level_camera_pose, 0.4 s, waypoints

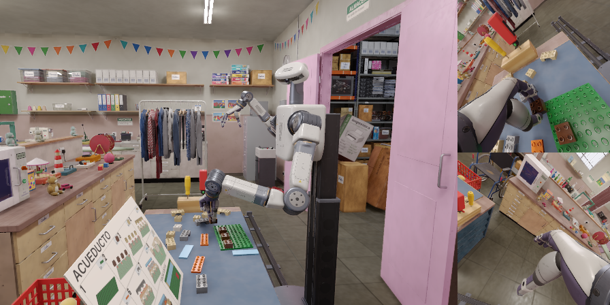R 19 70 1882, 0 100 0, -100 0 -7, 96, tips 15 -12 123, 21 106 124, 4 106 125, -13 107 122, -28 104 102. L -71 454 1192, 0 100 1, 32 0 -95, 26, tips 15 -26 124, 24 -66 125, 7 -67 125, -10 -41 57, -22 -41 51. Base. Camera 522, 0 13 99, 100 0 0
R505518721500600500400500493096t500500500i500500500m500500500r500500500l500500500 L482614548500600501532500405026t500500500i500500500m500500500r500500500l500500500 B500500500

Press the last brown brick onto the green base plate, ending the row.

L490616551501600501519501402011t503472490i498515495m499513494r501500500l501501501
